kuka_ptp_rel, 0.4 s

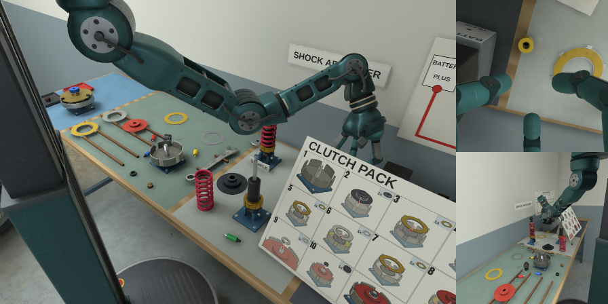R joints 18 47 69 -35 -95 -127, 587 -233 946, -1 0 -100, -15 99 0, 46, tips 0 -31 152, 27 16 152, -27 15 152. Torso joints 663. Base. Camera 4 -621 1442, 38 71 -60, 88 -48 0

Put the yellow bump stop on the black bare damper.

PTP_REL {A1 1.67, A2 -1.66, A3 -8.46, A4 -1.09, A5 6.06, A6 9.01}
GRIP(46.2)
